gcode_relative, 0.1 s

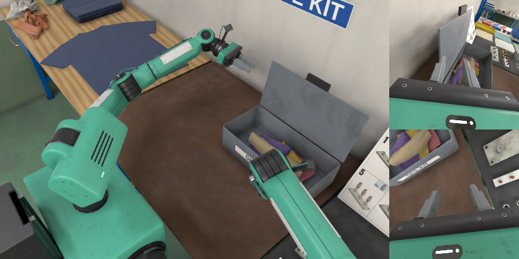R 475 -208 234, 38 10 -92, -27 -94 -21, 62. L 804 214 279, 27 -93 -24, -95 -29 8, 33. Base. Camera -7 -480 1012, 43 55 -71, 78 -63 -2

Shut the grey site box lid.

T1 G91 G1 X-6.8 Y-1.6 Z-0.5 A-0.7 B-0.6 C2.1 S62.1
T2 G91 G1 X7.2 Y1.8 Z2.2 A-2.8 B0.3 C0.2 S29.7
